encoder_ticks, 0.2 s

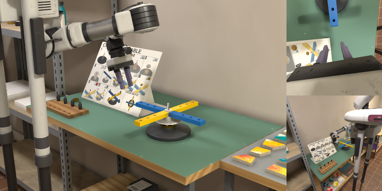R joints 59 104 -97 136 88 -93 -21, 583 -27 149, 5 -33 -94, -99 -13 0, 40. Torso joints 687. Base. Camera -493 -1291 603, 65 70 -29, 73 -68 -2
2719,3235,941,3596,3044,996,1806,40,687,0,0,2048

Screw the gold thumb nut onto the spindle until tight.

2720,3235,940,3596,3043,996,1806,40,687,3,39,2048
